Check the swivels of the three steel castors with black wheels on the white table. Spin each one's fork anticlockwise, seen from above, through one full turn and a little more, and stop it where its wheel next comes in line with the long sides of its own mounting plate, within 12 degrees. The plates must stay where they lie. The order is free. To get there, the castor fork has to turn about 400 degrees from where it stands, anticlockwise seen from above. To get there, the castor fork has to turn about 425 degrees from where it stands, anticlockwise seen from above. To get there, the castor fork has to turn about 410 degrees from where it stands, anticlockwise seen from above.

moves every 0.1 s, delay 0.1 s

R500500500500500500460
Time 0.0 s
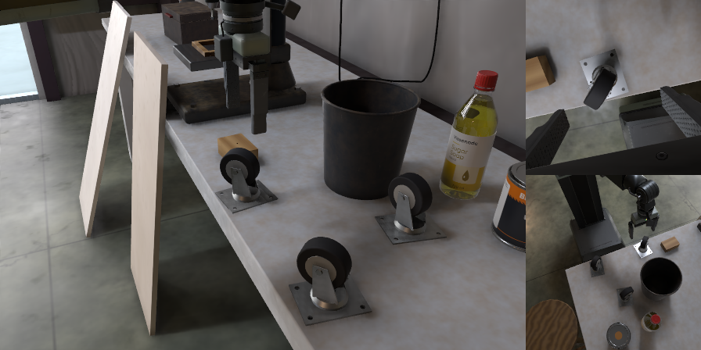C531 R492585437500600499540499408110e473518421

R501500503501498499460
R502500508502495496460
R503499513504492494460
R504498517505489492460
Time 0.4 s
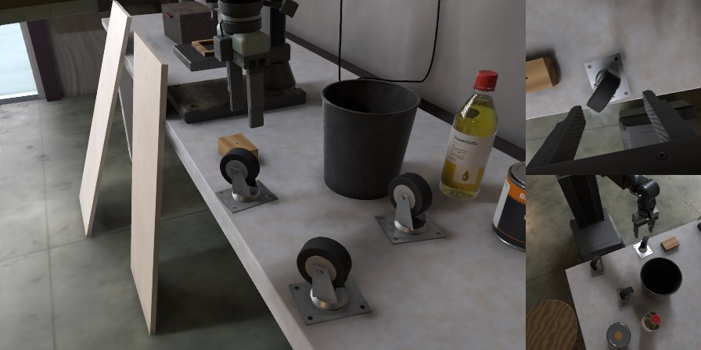C531 R493585440505600503546500411058e471518422

R504497519506488492460
R503496520506488492470
R501495521506488491500
R500494521506489492500
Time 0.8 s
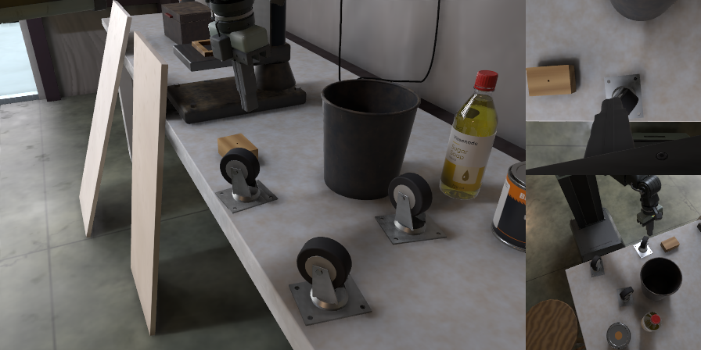C531 R494583449516598513562501422000e465518423

R500494519506490493500
R500495516505492494500
R499497510503495496500
hold
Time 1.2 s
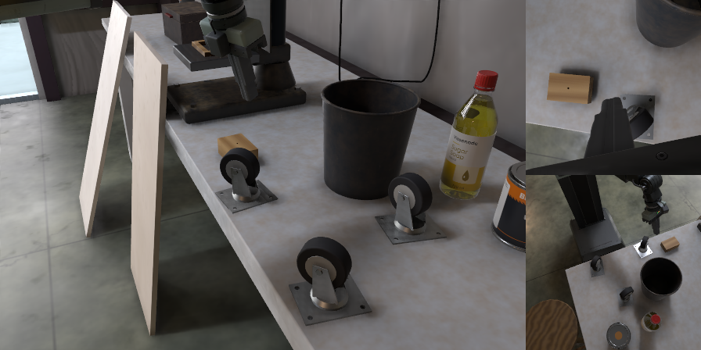C531 R494581456522595522571500430000e462517423

hold
hold
R500502500
R500507500e500508499
R500514500e500514499
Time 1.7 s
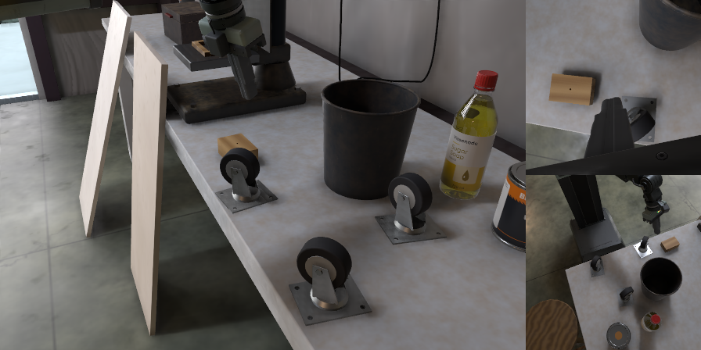C531 R494582456522595522571500430000e462519423

R500521500e501519500
R500526500e502522502
R500528500e503522503
R500528500e502521502
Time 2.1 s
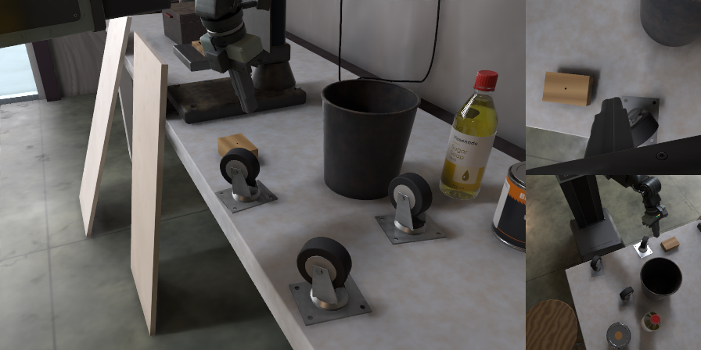C531 R494591456522595522571500430000e462528424

R500527500e501521501
R500526500e500521500
R500526500e500521500
R500526500e500521500
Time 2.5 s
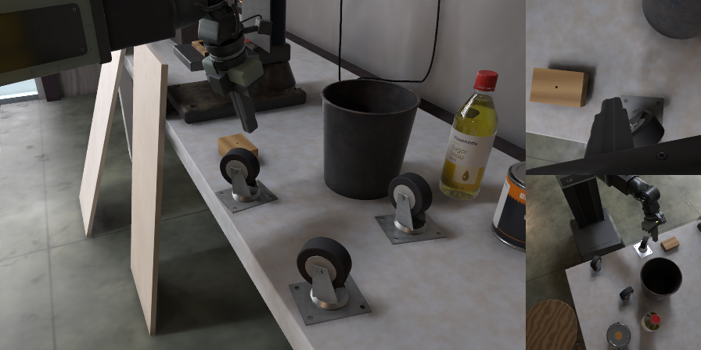C531 R494601456521595521571500430000e462538424

R500526500e500521500
R500527500e501521500
R500525500e500521499
R500520500e497521497
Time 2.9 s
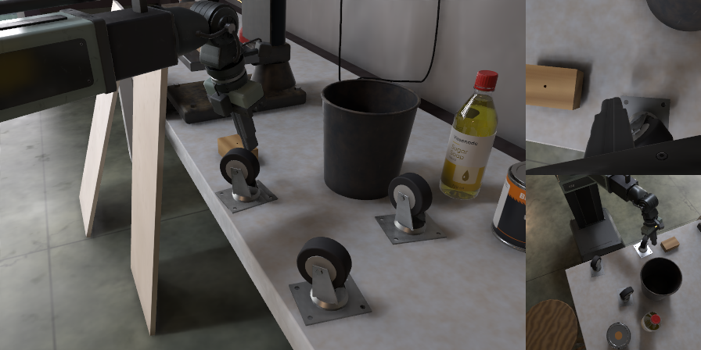C531 R494611456521595521571500430000e462548424

R500513500e498514497
hold
hold
R491499501500498500500
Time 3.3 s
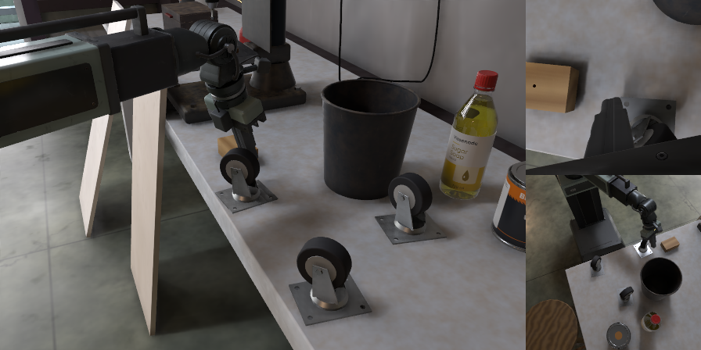C531 R494616456522595522571500430000e462552423

R482499501500497500500
R476500497500498500500
R474500491499498501500
R475501482
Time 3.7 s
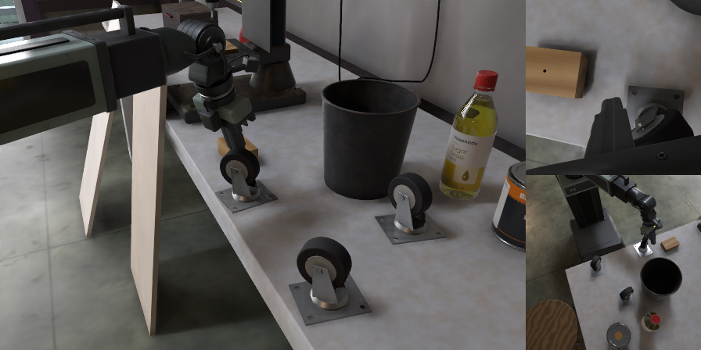C531 R486615455522595523573500432000e453552421

R479501474499500501500
R487502469498502502500
R496502468497504503500
R505502469497505503500
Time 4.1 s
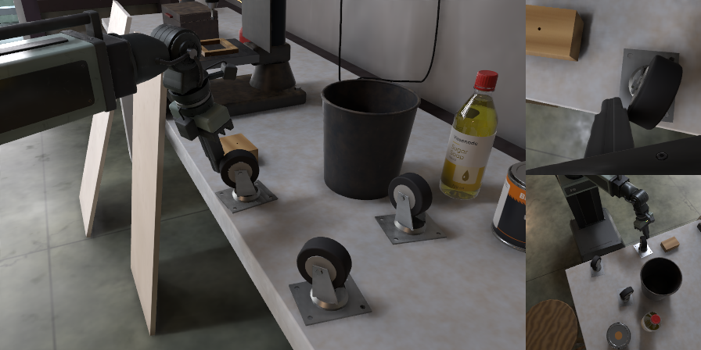C531 R479616443520596521573500431000e448552410

R512502470498506503500
R520501474499506501500
R527499479500506498500
R532498488502506497500
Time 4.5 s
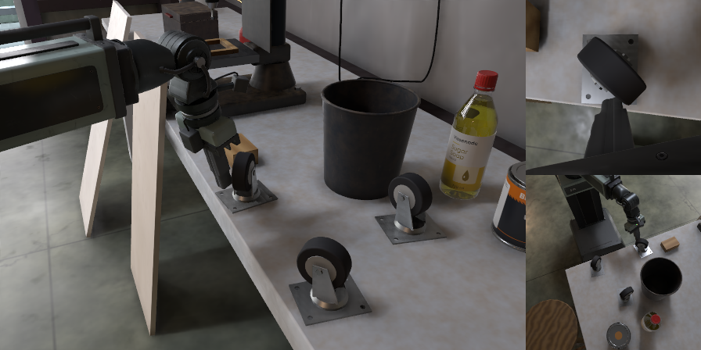C531 R485617431519597517566500425000e454552402

R533497497503505497500
R533498507502503497500
R531499515
R527499524500500498500
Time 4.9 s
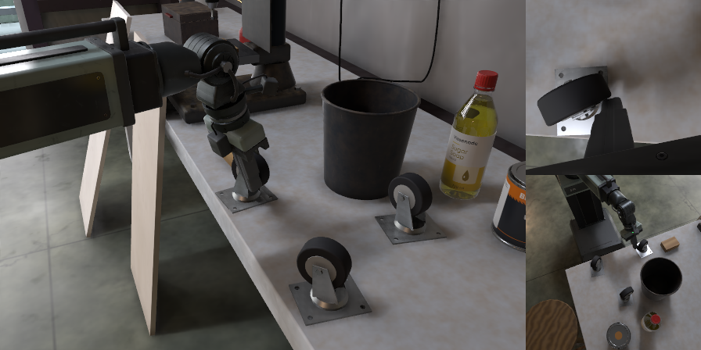C531 R500616431523595519562501421000e466552405

R520499530500498498500
R509499534501497499500
R500499534501496500500
R489499532501495500500
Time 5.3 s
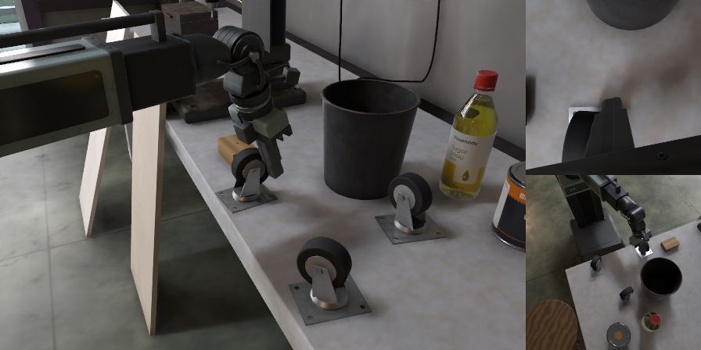C531 R507615445524595520564500423000e471552417

R480499529500494499500
R471500523500494500500
R465500515500494501500
R465500503500495500500
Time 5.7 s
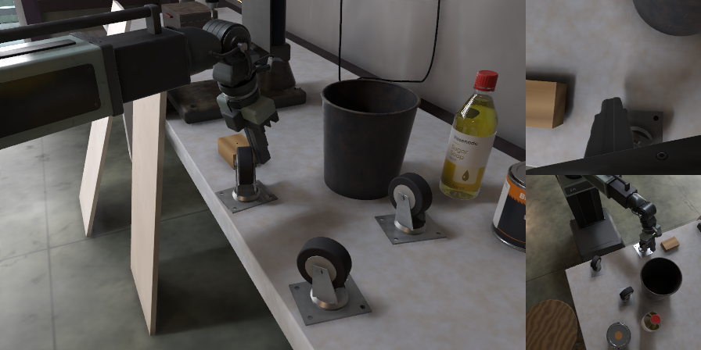C531 R497615457522595522570500429000e462552424

R467500493500496500500
R470501484500498501500
R475501478
R483501477499501501500
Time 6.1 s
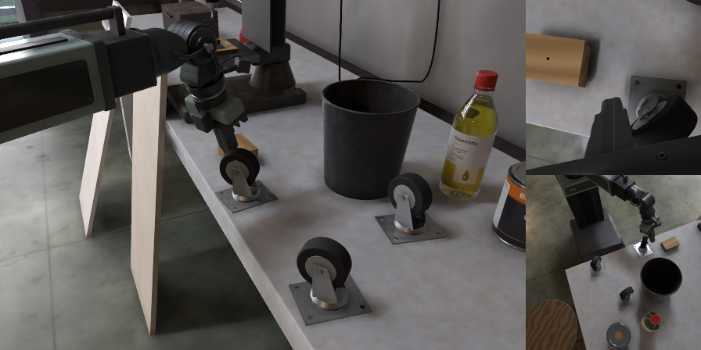C531 R483616452521595523574500432000e450552417

R491500479
R497501484499501502500
R499501489
R500501495
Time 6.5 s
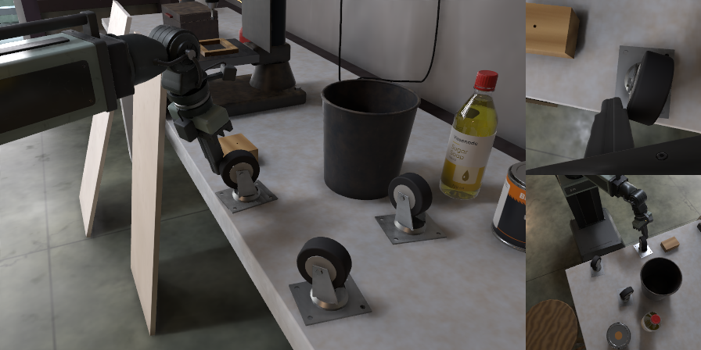C531 R479616444520596521573500431000e448552411

R500500498500501500500
hold
hold
R494500504499499500500
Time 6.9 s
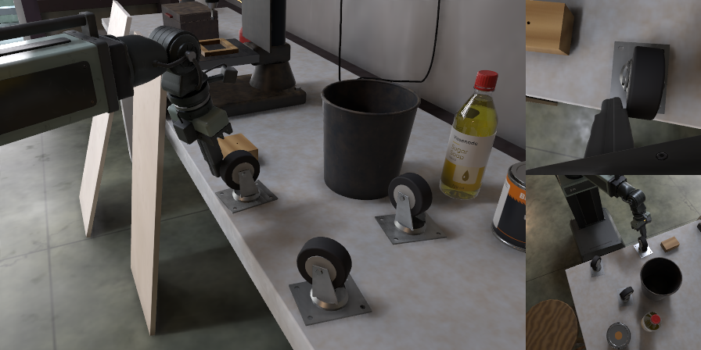C531 R479616443520596521572500431000e448552411

R487501506499497501500
R484502500498497502500
R486503492496499503500
R492504483495501505500
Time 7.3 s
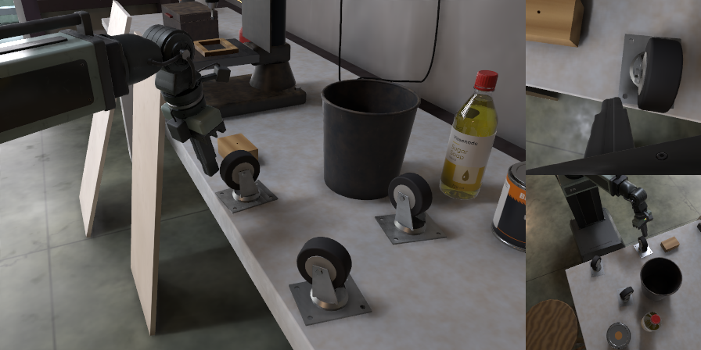C531 R474616444518597519574500433000e445552412

R498504475494503506500
R509503469495506505500
R519502465497508503500
R528501465499509501500
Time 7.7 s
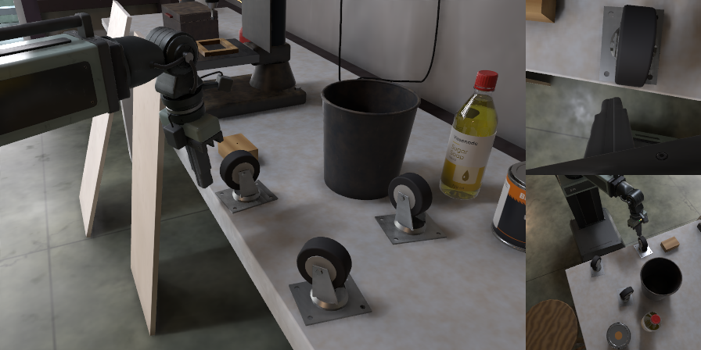C531 R475618432511599511570500428000e451552405

R533500467500509499500
R535499469501509497500
R536498469502510496500
R536497470503510495500
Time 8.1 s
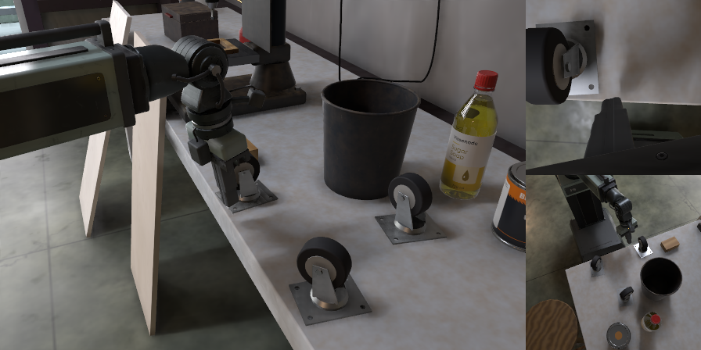C531 R490618417514598511559500419000e461552394

R537496470503509494500
R537496470502508494500
R537496470502508495500
R536497471502508496500
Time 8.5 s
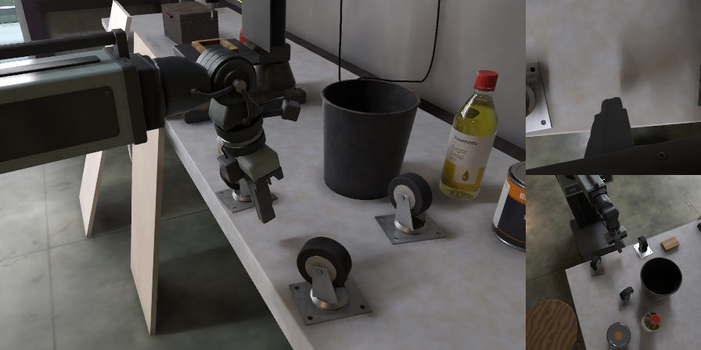C531 R506617404523596513548500412000e469552382

R534497473501508497500
R530498477500507498500
R525499480499505498500
R520499484499504499500
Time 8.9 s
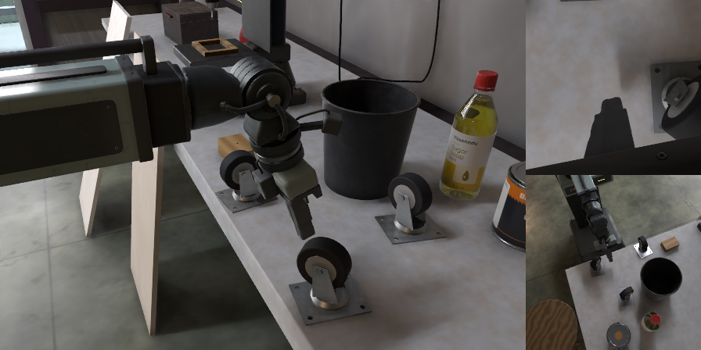C531 R520616393528595512538501407000e479552375

R514500488500503499500
R508500493
hold
hold
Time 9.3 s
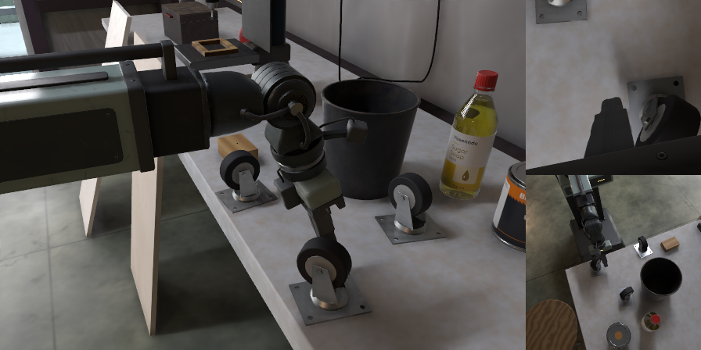C531 R526616388529595511535500406000e482552372

hold
R491500498
R481500495500500501500
R477501490499501502500
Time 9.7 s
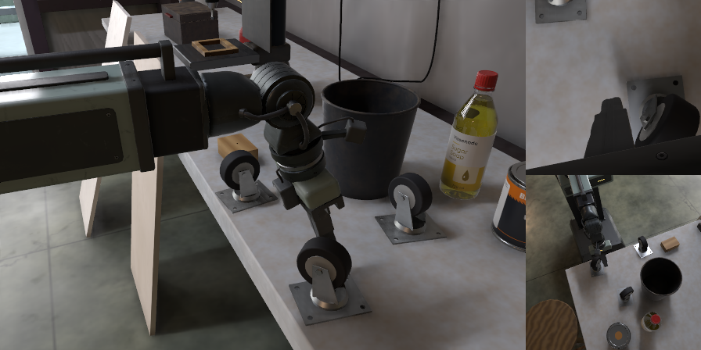C531 R523616387529595511535500406000e478552371

R477502484498502504500
R480504477498503506500
R484504472498504508500
R492504468498505507500
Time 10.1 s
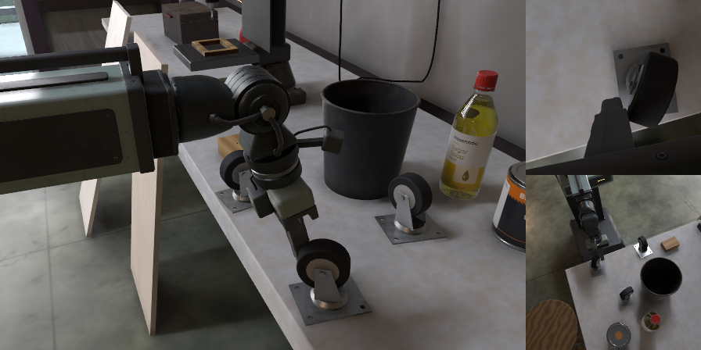C531 R513617379523597507531500405000e474552365

R500502466498506504500
R510500467499507500500
R518498471501507496500
R525496478501505493500
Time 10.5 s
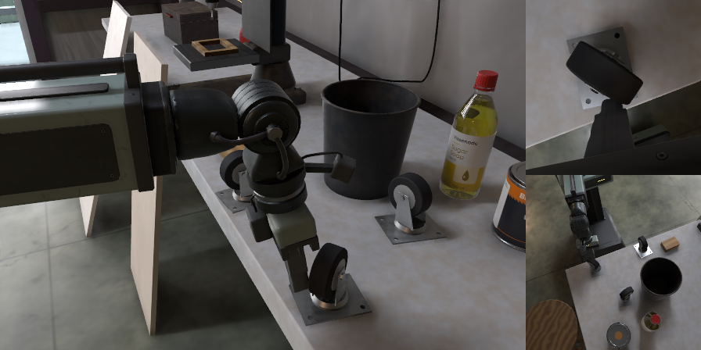C531 R515617365520598505522500402000e477552355

R531495485501504492500
R536496495501503494500
R537497504500501496500
R533498515500498498500
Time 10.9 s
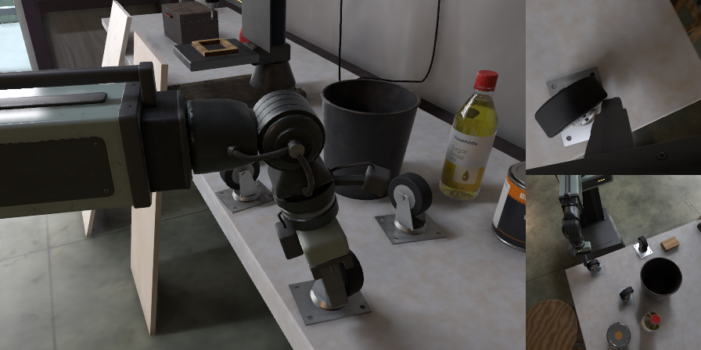C531 R529616360529596505517500401000e487552353

R528498524500497498500
R520498529500496499500
R510499532500495499500
R498499535500494499500
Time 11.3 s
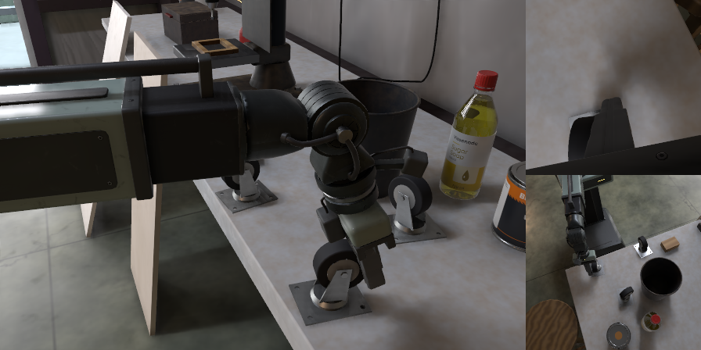C531 R540615371530595506522500402000e495552363

R487500537501493500500
R479500531501494500500
R473500522500495500500
R468500512500496501500
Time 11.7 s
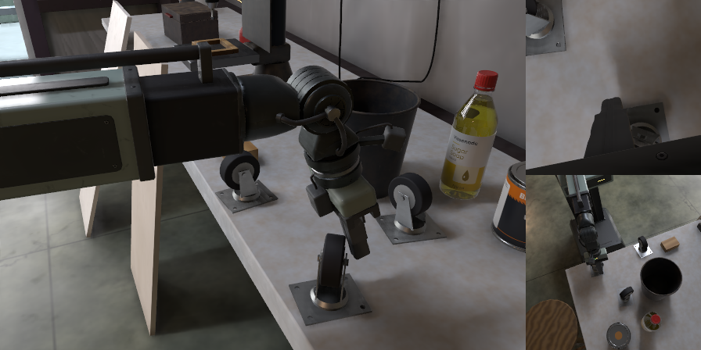C531 R534615385530595509531500405000e488552372

R465501504500497502500
R465501493500499502500
R468502486499500503500
R477503482498501505500
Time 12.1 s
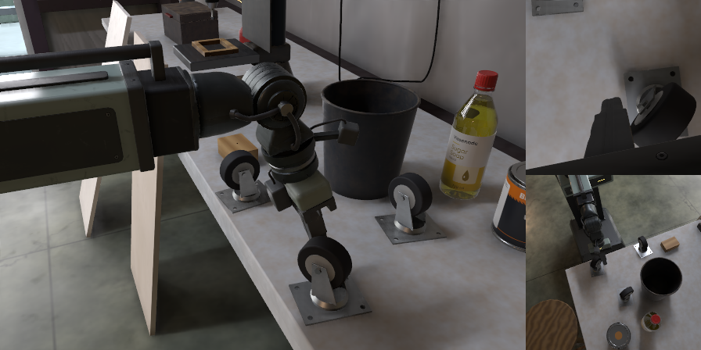C531 R518616385528596510534500406000e475552369

R485504482498502506500
R491503485499503506500
R495502490499502504500
R498501495
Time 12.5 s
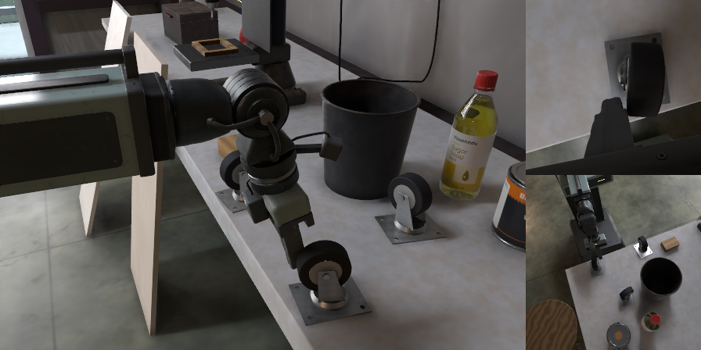C531 R512617378521598507531500405000e474552366

R500500498
hold
hold
R500499508500499499500
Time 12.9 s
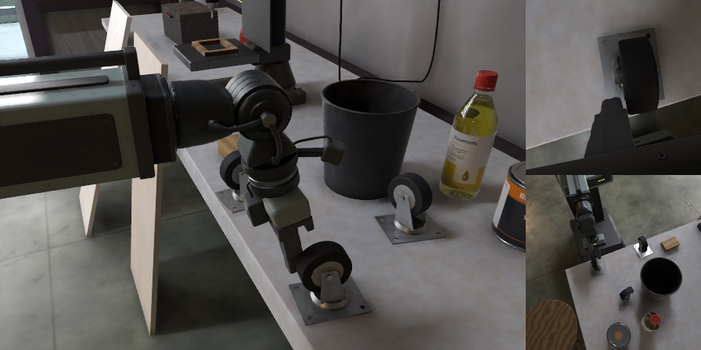C531 R512617377520598506531500405000e475552365

R501498516501498498500
R509497519502497496500
R520496517502498493500
R531496515502499494500
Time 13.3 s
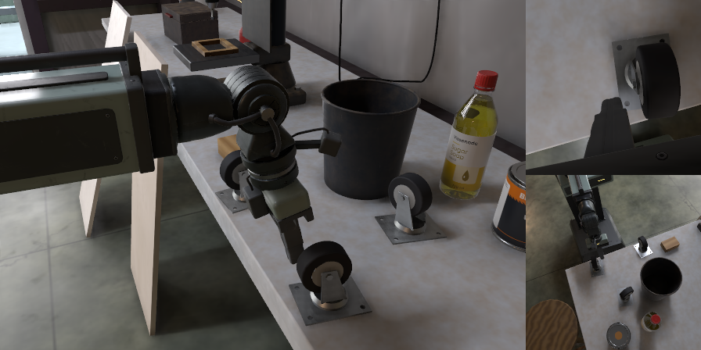C531 R515616384524597509534500406000e475552370

R539497512502500496500
R546498507501501498500
R548499505501502498540
R549499502501503498540
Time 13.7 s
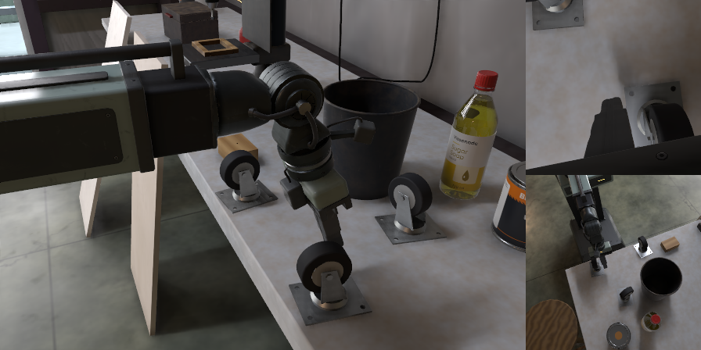C531 R533615388529595510533500406000e492552374

R549499499500503499540
R549498498500502499540
R549498498500502498540
R548498499500503498540
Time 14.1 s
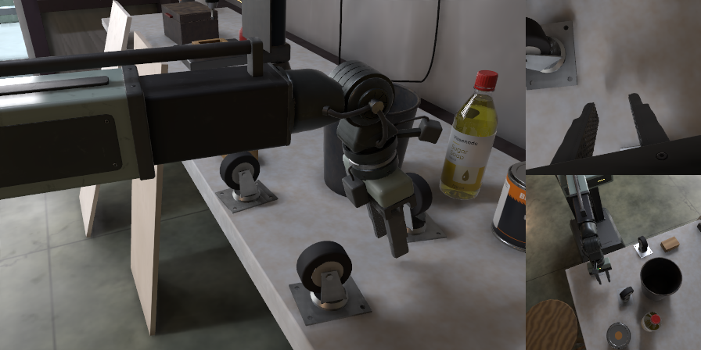C531 R555615388531595510529500404055e513552375

R548499501501502498540
R548499507501501498530
R545498512500500498500
R537498518500499498500
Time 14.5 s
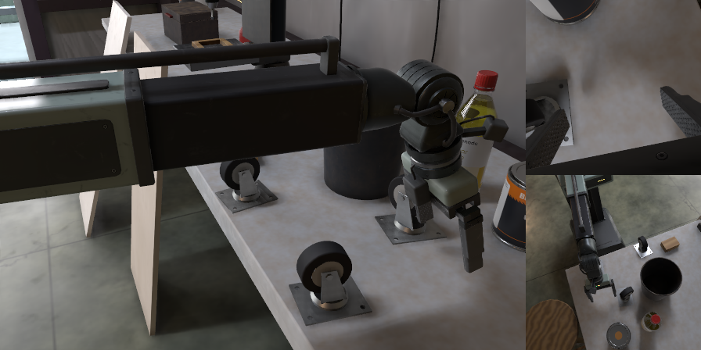C531 R576615390533594509527500404110e532552378

R528498523500498499500
R516498528500497499500
R505499531500497499500
R494499530501496499500
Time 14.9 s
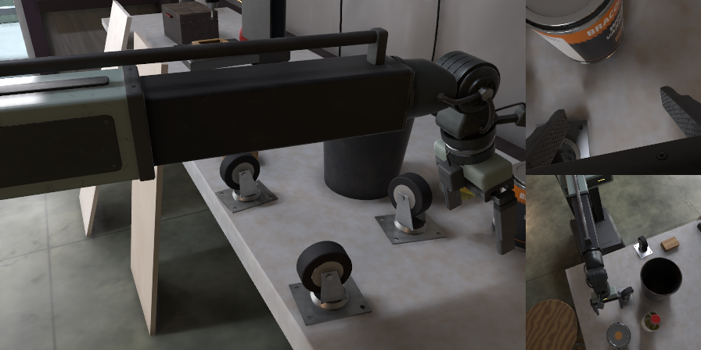C531 R587614401534594510530500405110e540552388

R488500529501496499500
R487500523500497500500
R488500517500497500500
R493499508
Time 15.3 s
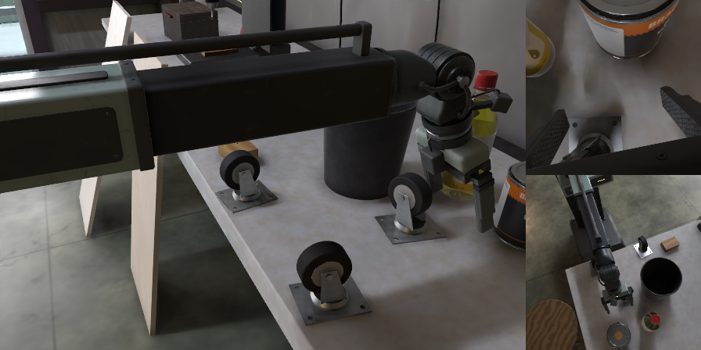C531 R582615413533594512535500406110e536552396

R497500502
hold
hold
R493500504500499500500
